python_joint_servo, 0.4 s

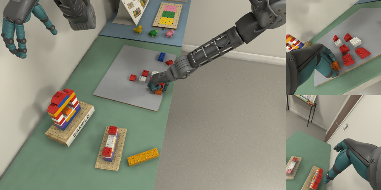R joints 5 -7 -31 142 -24 -115 14, 380 -85 475, 0 0 -100, 100 0 0, 96, tips 15 -12 123, 21 106 124, 4 106 125, -13 107 122. L joints -37 44 -48 102 24 -13 -39, 15 135 31, 1 0 -100, -24 97 0, 34, tips 15 -22 125, 24 -70 125, 6 -70 125, -10 -40 66. Torso joints 624. Base. Camera 653 391 800, -56 -31 -77, -47 88 0
right.servo_j([0.090, -0.123, -0.547, 2.479, -0.413, -2.005, 0.246])
right.gripper.move(0.096)
right.move_thumb(0.015, -0.012, 0.123)
right.move_index(0.021, 0.106, 0.124)
right.move_middle(0.004, 0.106, 0.125)
right.move_ring(-0.013, 0.107, 0.122)
left.servo_j([-0.645, 0.768, -0.840, 1.782, 0.426, -0.220, -0.679])
left.gripper.move(0.034)
left.move_thumb(0.015, -0.022, 0.125)
left.move_index(0.024, -0.070, 0.125)
left.move_middle(0.006, -0.070, 0.125)
left.move_ring(-0.010, -0.040, 0.066)
torso.move(0.624)
base.move(0.000, 0.000, 0.000)

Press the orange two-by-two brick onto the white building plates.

left.servo_j([-0.642, 0.768, -0.843, 1.778, 0.428, -0.218, -0.680])
left.gripper.move(0.014)
left.move_thumb(0.014, -0.023, 0.124)
left.move_index(0.024, -0.066, 0.125)
left.move_middle(0.006, -0.067, 0.126)
left.move_ring(-0.010, -0.041, 0.066)
